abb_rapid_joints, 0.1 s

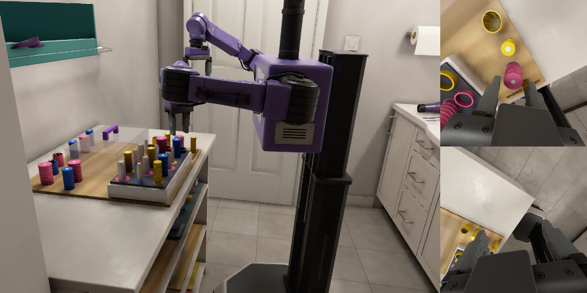R joints 157 89 53 123 45 152 -149, 353 -372 1062, 0 0 -100, -83 -55 0, 94. L joints 94 -5 86 83 -52 -104 68, 401 -139 896, 0 0 -100, -79 -62 0, 45. Torso joints 688. Camera 254 1028 1266, -1 -94 -34, -100 -1 4
T_ROB_R: MoveAbsJ [157.1,88.5,53.1,123.1,45.3,151.9,-148.8], vmax, fine, tool0;
T_ROB_R: g_MoveTo 94.0;
T_ROB_L: MoveAbsJ [94.5,-4.5,85.9,83.0,-52.3,-103.9,67.9], vmax, fine, tool0;
T_ROB_L: g_MoveTo 44.7;
Set_torso [688.3];

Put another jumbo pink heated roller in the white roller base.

T_ROB_L: MoveAbsJ [93.3,-4.8,85.0,82.8,-53.9,-102.7,67.4], vmax, fine, tool0;
